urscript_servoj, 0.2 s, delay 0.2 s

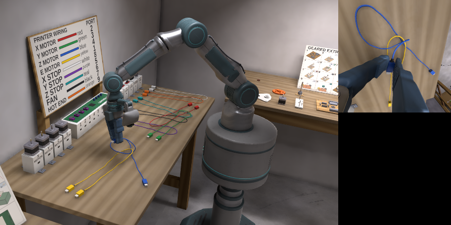R joints -42 40 86 12 58 -30, 453 431 921, -16 8 -98, -89 42 18, 15. Torso joints 143. Base. Camera -139 1629 1701, 27 -86 -43, -94 -34 7
servoj([-0.7249, 0.6937, 1.5066, 0.2018, 1.0161, -0.5174])
rq_move(213)
set_torso([0.143])
set_base([0.000, 0.000, 0.0000])

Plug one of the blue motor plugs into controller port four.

servoj([-0.6185, 0.6732, 1.5457, 0.2286, 0.9588, -0.3354])
rq_move(233)
